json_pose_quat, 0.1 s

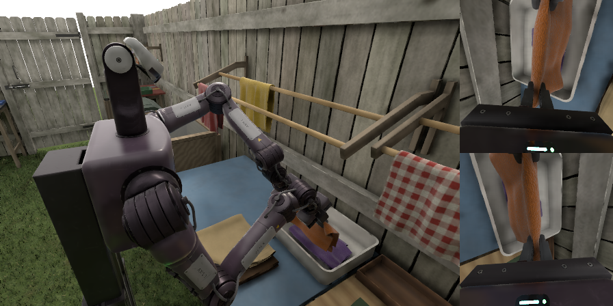R 617 -118 211, 59 7 -81, 80 8 59, 11. L 601 18 212, 59 7 -81, -80 -8 -59, 10. Base. Camera 72 -609 811, 33 83 -44, 93 -37 -1
{"right": {"position": [0.617, -0.118, 0.211], "rotation": [0.207, 0.636, 0.706, 0.233], "gripper": 0.011}, "left": {"position": [0.601, 0.018, 0.212], "rotation": [0.234, -0.706, 0.636, -0.205], "gripper": 0.010}, "base": [0.000, 0.000, 0.000]}

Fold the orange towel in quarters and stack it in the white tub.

{"right": {"position": [0.645, -0.115, 0.210], "rotation": [0.217, 0.632, 0.702, 0.245], "gripper": 0.008}, "left": {"position": [0.630, 0.021, 0.210], "rotation": [0.244, -0.703, 0.632, -0.218], "gripper": 0.008}}
